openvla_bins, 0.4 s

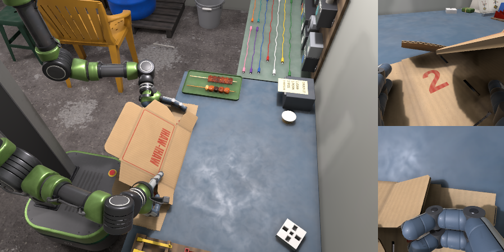R -99 262 926, 30 48 82, -9 88 -47, 67, tips 0 -105 125, 12 -22 97, -12 -22 97. L -76 -29 1149, 69 71 -15, -71 61 -36, 126, tips 0 75 146, 12 -74 147, -12 -75 147. Base. Camera 1684, -4 -61 -79

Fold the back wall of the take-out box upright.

176 125 118 129 89 89 128 128 128 128 128 129 132 128 128 128 128 128 128 128 128 128 240 128 128 128 128 128 128 128 129 128 128 128 128
